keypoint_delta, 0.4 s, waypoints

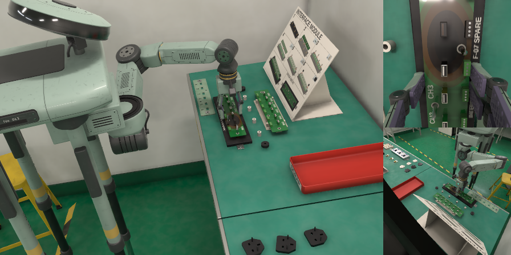R 47 898 1297, 0 100 0, -99 0 -11, 56. Base. Camera 939, -7 59 80, 99 11 0

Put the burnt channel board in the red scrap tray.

R501460500489500499507500501 B499500500
